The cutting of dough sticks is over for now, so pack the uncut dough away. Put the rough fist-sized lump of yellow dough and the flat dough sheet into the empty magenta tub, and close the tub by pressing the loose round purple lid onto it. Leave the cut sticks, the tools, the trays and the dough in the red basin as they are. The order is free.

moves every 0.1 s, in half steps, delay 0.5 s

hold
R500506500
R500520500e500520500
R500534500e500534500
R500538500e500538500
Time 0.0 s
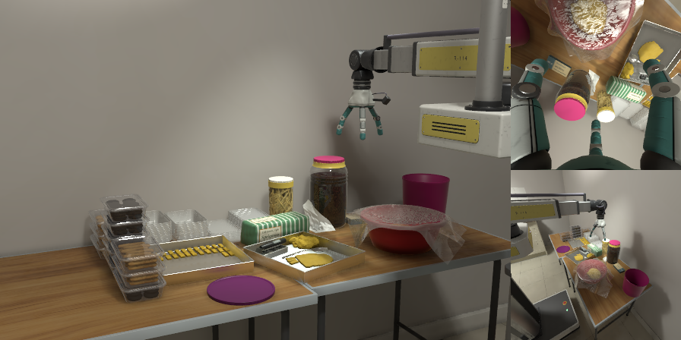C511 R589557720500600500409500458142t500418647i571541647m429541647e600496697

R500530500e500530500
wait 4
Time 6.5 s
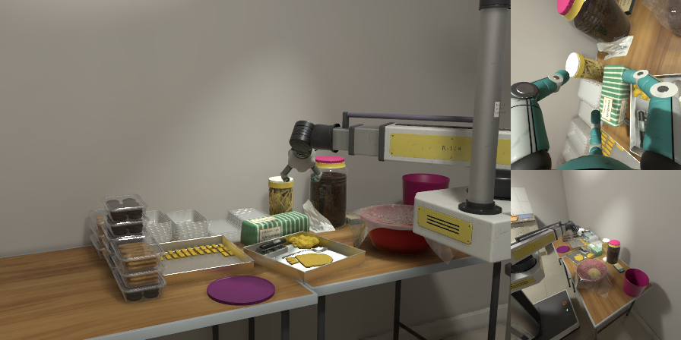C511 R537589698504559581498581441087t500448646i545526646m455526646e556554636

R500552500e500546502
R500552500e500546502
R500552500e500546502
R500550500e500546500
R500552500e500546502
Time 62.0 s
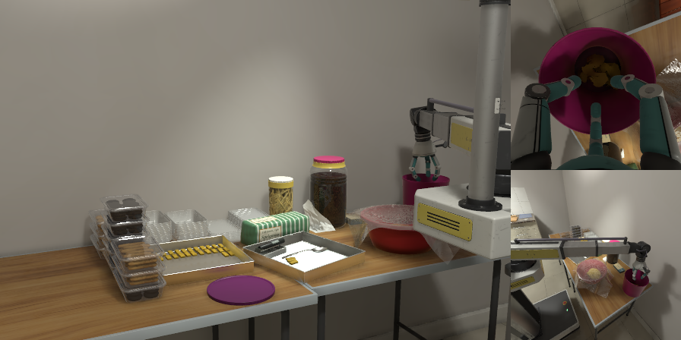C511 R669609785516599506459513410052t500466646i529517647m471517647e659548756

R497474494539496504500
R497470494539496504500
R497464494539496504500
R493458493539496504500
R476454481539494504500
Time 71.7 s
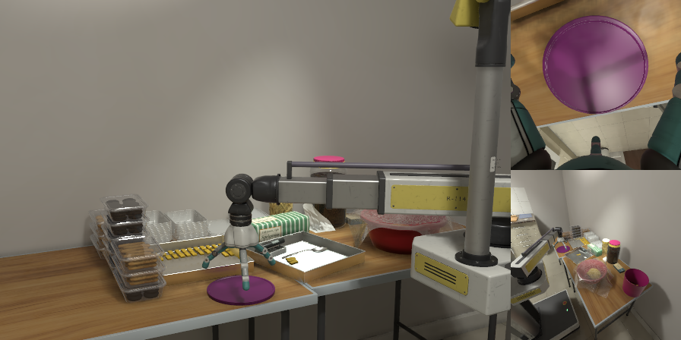C511 R489643605500600500593500463142t500391627i595555629m404555628e514583602

hold
hold
hold
Rt500501501i499499501m501499501
Rt500505504i495497504m505497504
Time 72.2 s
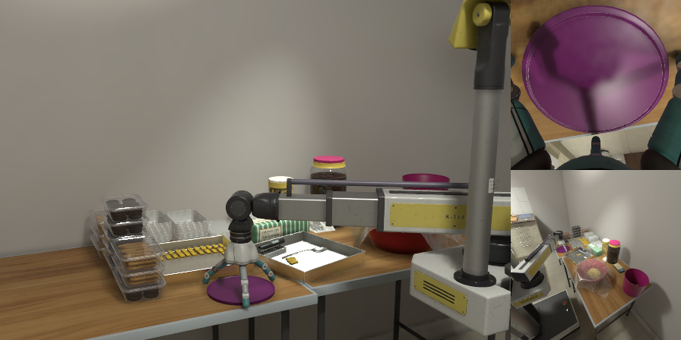C511 R489653605500600500593500463142t500391627i595555629m404555628e514591602

hold
Ri495497503m505497503
Rt500504503i496498502m505497503
Rt500506505i496498503m505497503
Rt500501501i501500500m505497504
Ri501500500m505497504
hold
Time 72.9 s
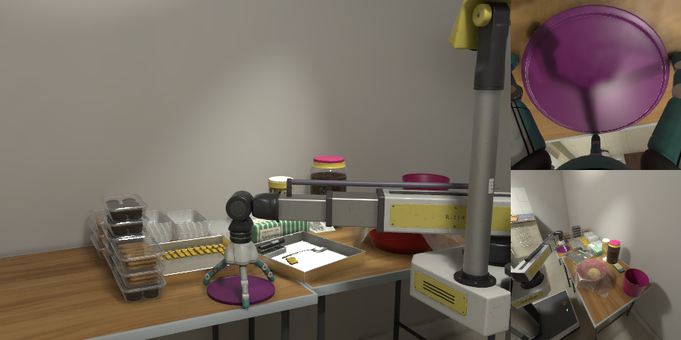C511 R489653605500600500593500463142t500395631i591552632m408553632e514591602

Ri500500499
Rm504498503
hold
Ri501501499
hold
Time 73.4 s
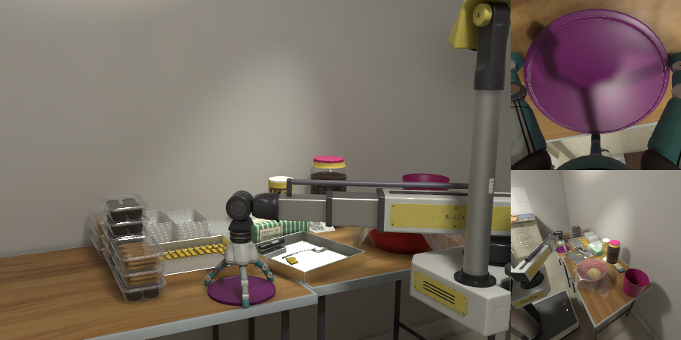C511 R489653605500600499593500463142t500396632i590552633m412551634e514591602

Rt500505503i496498503m503498502
Rt500506504i494496505m505497504
hold
Ri495497504m506497504
Rt500503502
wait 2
R500498500
R500492500e500492500
R500482500e500480500
R500468500e500470500
R500458500e498460500
R500448500e498456500
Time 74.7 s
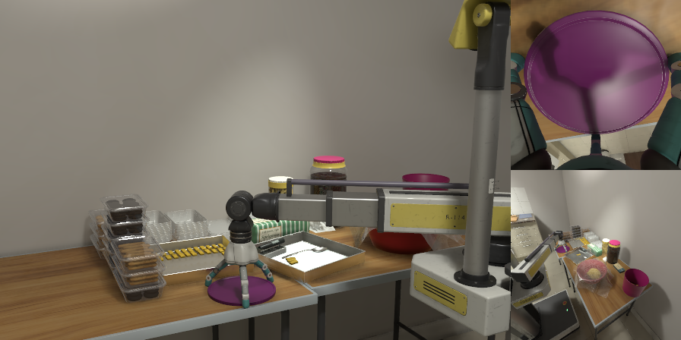C511 R489652605500600500593500463142t500398633i589551634m412551634e514591602

R500442500e498454500
R500442500e498454500
R500440500e498454500
R500442500e498454500
R500440500e498454500
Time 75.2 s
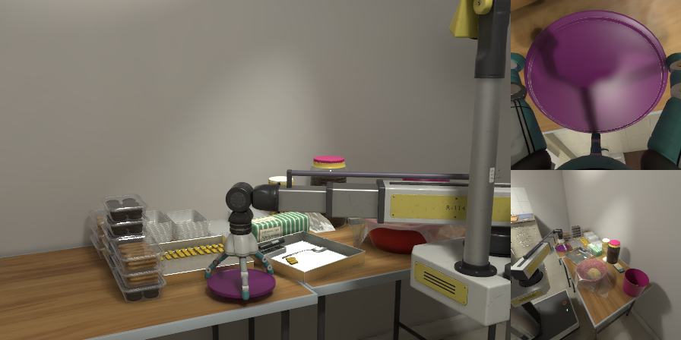C511 R489643605500600500593500463142t500399633i588551634m413550634e514583601

R500440500e498454500
R500442500e498454500
R500442500e498454500
R500440502e498454500
R502442502e500454500
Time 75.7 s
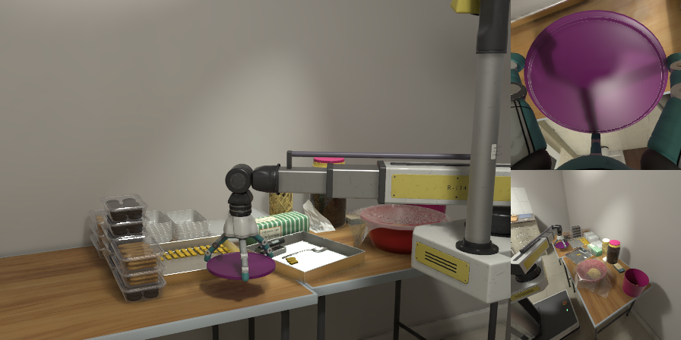C511 R489632605500600500593500463142t500399633i588551634m413550634e514570601

R502440500e500454500
R500440500e498454500
R500442500m505496504e498454500
R500440500e498454500
R500442500e498454500
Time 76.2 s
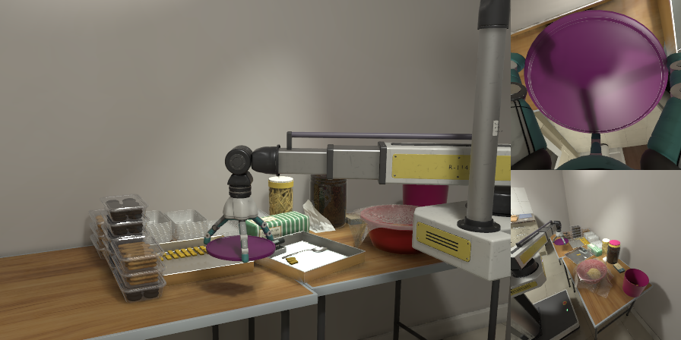C511 R489619605500600500593500463142t500399633i588551634m413550634e514558602

R500444500e498454500
R500452500e498454500
R500464500e498464500
R500480500e498480500
hold
